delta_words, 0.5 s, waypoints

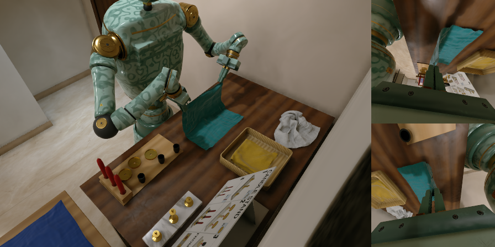R -26 715 788, 27 94 22, -73 5 68, 8. L 165 715 1002, -42 75 -51, 74 -4 -67, 1. Base. Camera 897, -2 72 69, 100 2 0

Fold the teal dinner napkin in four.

R right 11 down 15 near 11 tipaway 1 tipleft 1 close 1 L right 13 down 14 near 11 tipaway 1 tipleft 1 close 1
